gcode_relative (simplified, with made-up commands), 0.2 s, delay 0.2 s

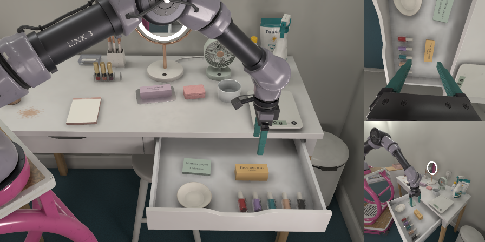R 893 -325 829, 0 0 -100, 70 71 0, 68. Camera 153 -772 1606, 53 56 -64, 72 -69 -1

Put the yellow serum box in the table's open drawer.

G91 G1 X-0.2 Y0.3 Z0.2
